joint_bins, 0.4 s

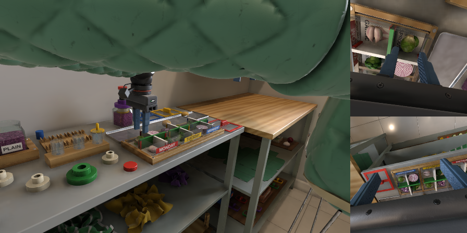R joints 99 38 -78 144 -72 95 -73, 410 -59 1109, 0 0 -100, 0 100 0, 110. L joints 93 51 -102 122 87 -81 -18, 646 191 915, 0 0 -100, 100 2 0, 36. Torso joints 645. Base. Camera 112 603 1164, 65 -71 -29, -72 -69 6

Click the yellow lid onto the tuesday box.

127 128 127 129 126 128 128 255 129 99 132 104 135 127 183 83 132 128 128 128
